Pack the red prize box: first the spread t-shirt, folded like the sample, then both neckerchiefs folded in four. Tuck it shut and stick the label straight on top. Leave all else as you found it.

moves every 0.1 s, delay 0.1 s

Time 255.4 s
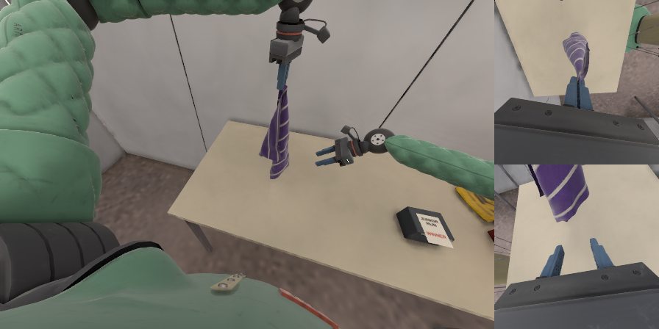C549 R574632371428566522530500596050e684575256 L527561383500600500444500417002e401507372 E517549

hold
hold
hold
hold
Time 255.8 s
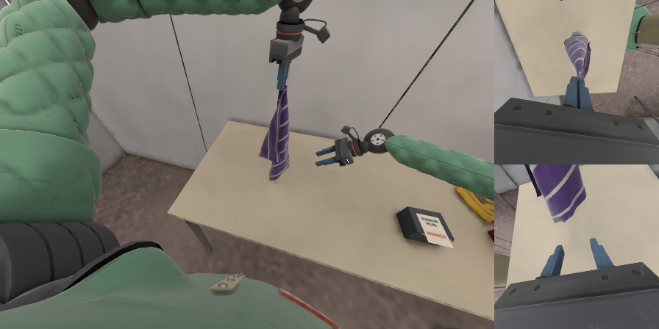C549 R574632371428566522530500596050e684575256 L527561383500600500444500417002e401507372 E517549

hold
hold
hold
hold
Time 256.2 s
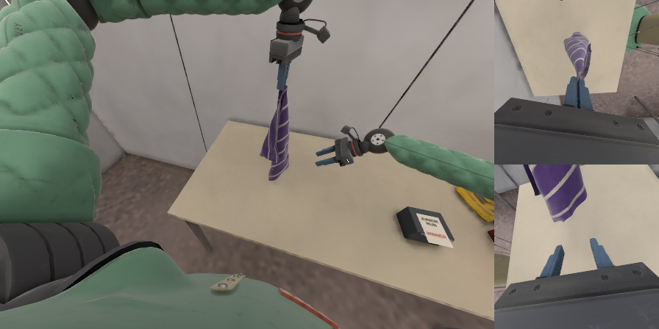C549 R574632371428566522530500596050e684575256 L527561383500600500444500417002e401507372 E517549

hold
hold
hold
hold
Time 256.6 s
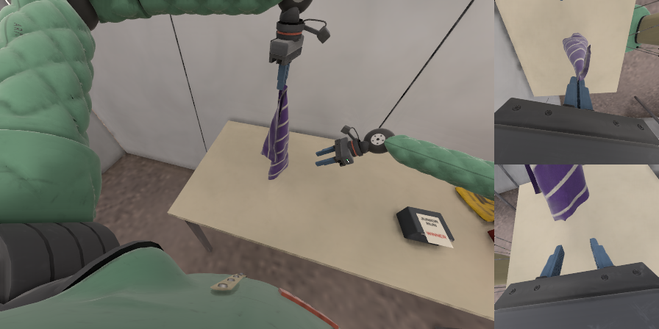C549 R574632371428566522530500596050e684575256 L527561383500600500444500417002e401507372 E517549

hold
hold
hold
hold
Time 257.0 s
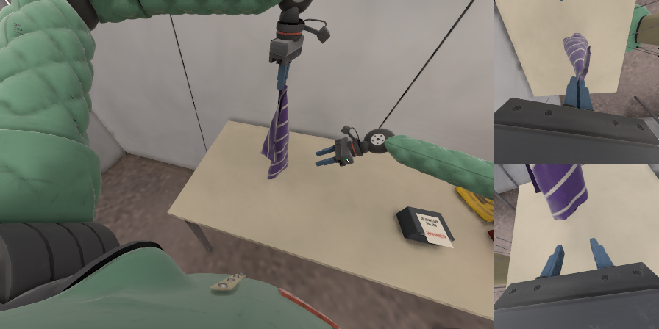C549 R574632371428566522530500596050e684575256 L527561383500600500444500417002e401507372 E517549

hold
hold
hold
hold
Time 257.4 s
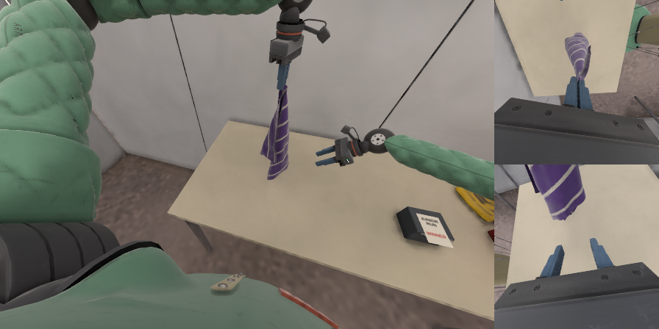C549 R574632371428566522530500596050e684575256 L527561383500600500444500417002e401507372 E517549

hold
hold
hold
hold
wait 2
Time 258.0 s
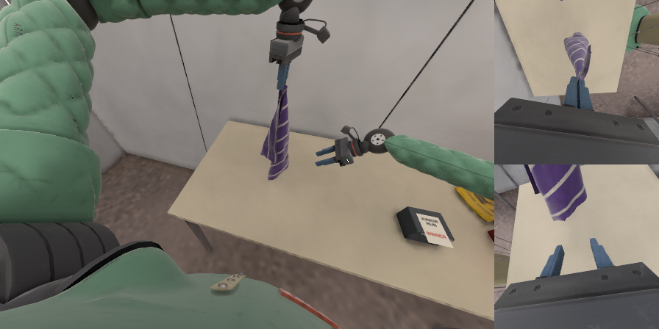C549 R574632371428566522530500596050e684575256 L527561383500600500444500417002e401507372 E517549

hold
hold
hold
hold
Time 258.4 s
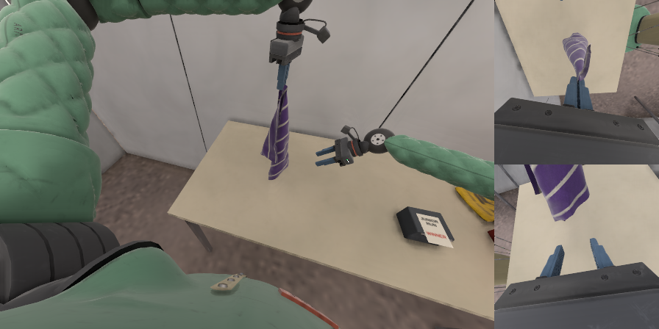C549 R574632371428566522530500596050e684575256 L527561383500600500444500417002e401507372 E517549

hold
hold
hold
hold
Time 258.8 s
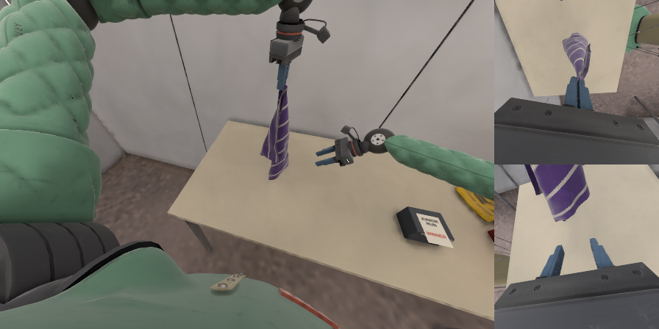C549 R574632371428566522530500596050e684575256 L527561383500600500444500417002e401507372 E517549

hold
hold
hold
hold
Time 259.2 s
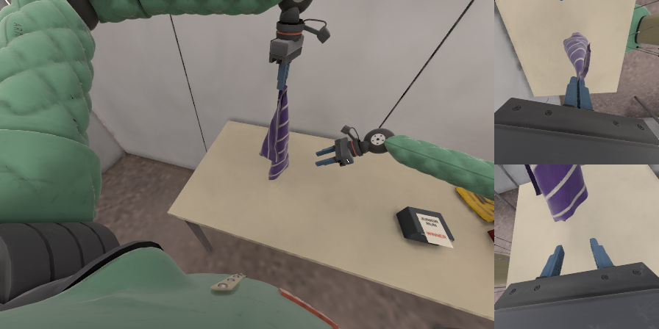C549 R574632371428566522530500596050e684575256 L527561383500600500444500417002e401507372 E517549

hold
hold
R498498499500500500494
R495497496501502501500
R491495492502504502500
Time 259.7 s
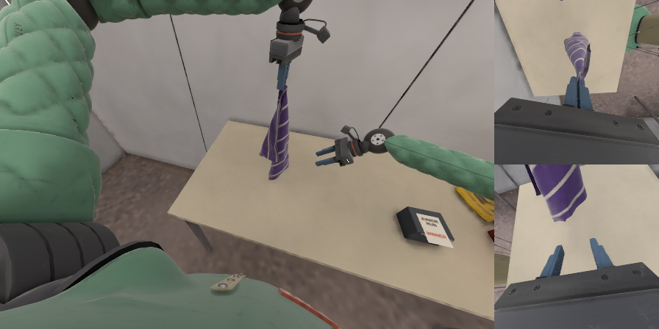C549 R574632371428566522530500595050e684575256 L527561383500600500444500417002e401507372 E517549

R487493486503506503500
R484491482503508505494
R481490479504510506500e504499487
R478489477504511507494e504498487
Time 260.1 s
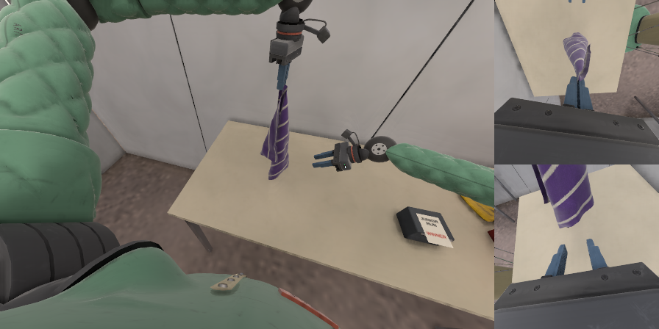C549 R568630365427560533540498592038e686575251 L527561383500600500444500417002e401507372 E517549

R477488476504511508500e503499488
R477489476505511508500e502502489
R479490477505511507500e501512487
R479489478504510507500e498525486 L499499499
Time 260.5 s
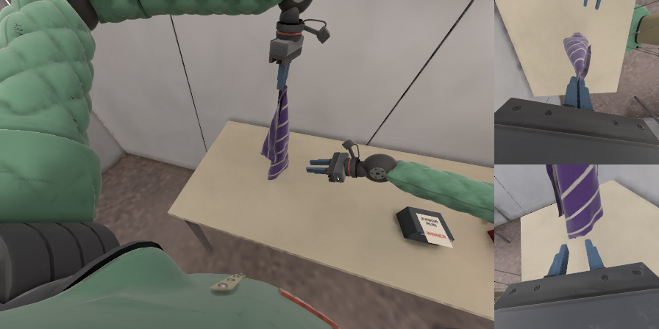C549 R559625355428549549555498583032e688573244 L527561384500600500444500417002e401508372 E517549

R480491482503509506500e496531489
R479494487504509506497e493535494
R478495491505509506500e490539497
R477498502505509506500e485545505
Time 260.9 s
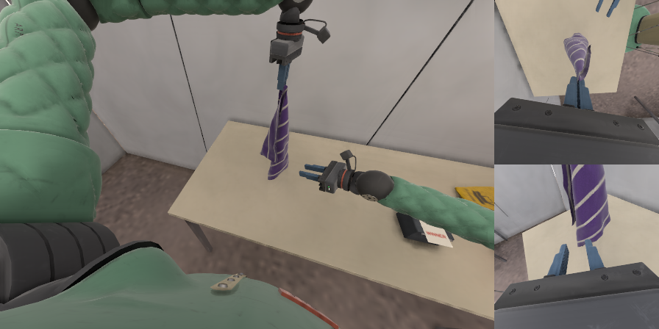C549 R552622349431541560565499576032e687586237 L527561384500600500444500417002e401508372 E517549

R474502512506508506500e478555512
R476505519505507505500e476555514
R480506520504506505500e475548514
R485504516504505503500e480535512
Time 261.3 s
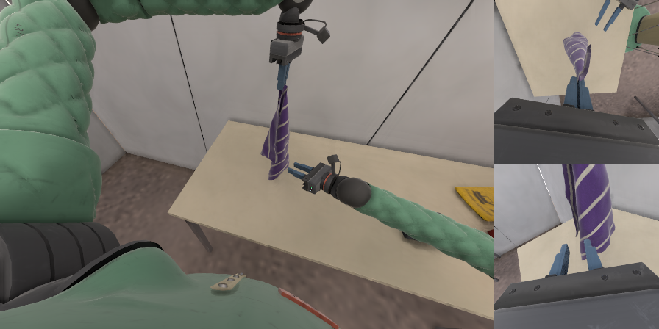C549 R541623354436529571574500567029e679608240 L527561384500600500444500417002e401508372 E517549

R489503511503503502500e484525509
R493500506e490514506
R496499501501501500500e495505505
R498499499
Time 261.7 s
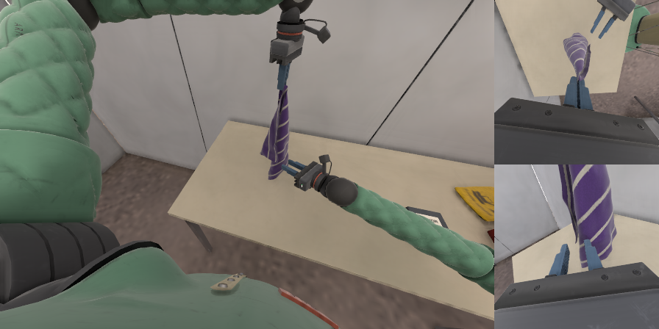C549 R538625359438525574577500564029e672619243 L527561383500600500444500417002e401508372 E517549

hold
hold
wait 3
R500499499
hold
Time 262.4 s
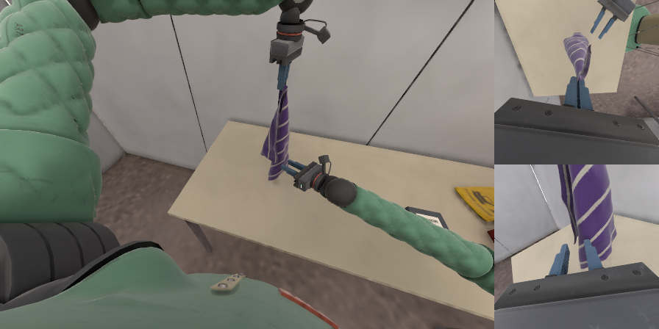C549 R538625359438525575577500564029e672619243 L527561384500600500444500417002e401508372 E517549

R499499499
hold
R498499499
R496500500
R493501502
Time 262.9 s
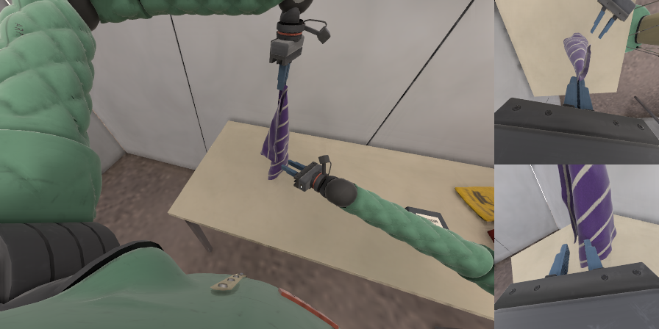C549 R538625359438525575577500564029e672619243 L527561384500600500444500417002e401508372 E517549

R489502504
R487503506
R486504508
R488503509
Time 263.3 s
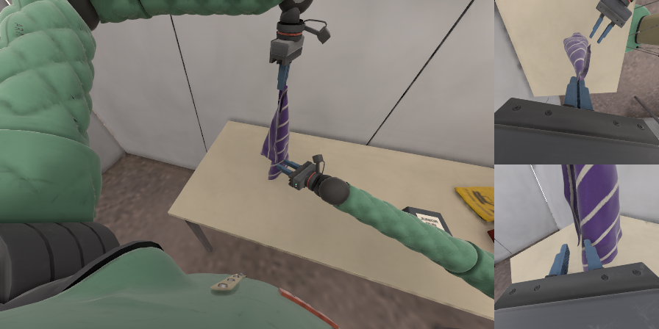C549 R533627361438525575577500564029e669623246 L527561384500600500444500417002e401508372 E517549

R488502509
R490502509
R492502507
R495501504
